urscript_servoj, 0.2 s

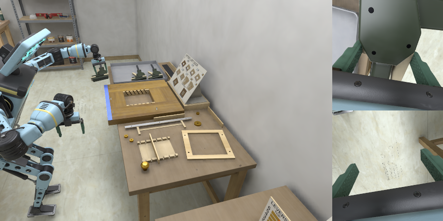R joints 123 67 -82 125 97 -98 -31, 412 -305 938, 0 0 -100, 100 -1 0, 110. L joints 130 58 -96 58 97 -86 -90, 609 533 942, 15 -7 -99, -99 -1 -15, 81. Torso joints 357. Base. Camera 622 -1348 1712, 26 80 -54, 96 -29 4
servoj([2.1487, 1.1761, -1.4282, 2.1847, 1.6919, -1.7106, -0.5438]) # right
rq_move(0) # right
servoj([2.2754, 1.0078, -1.6757, 1.0070, 1.6985, -1.5075, -1.5724]) # left
rq_move(66) # left
set_torso([0.357])
set_base([0.000, 0.000, 0.0000])

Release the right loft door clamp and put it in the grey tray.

servoj([2.1472, 1.1648, -1.4307, 2.1741, 1.6898, -1.7117, -0.5431]) # right
servoj([2.2657, 0.9891, -1.6688, 0.9566, 1.7193, -1.5164, -1.6014]) # left
rq_move(88) # left
set_base([0.017, 0.011, -0.0010])
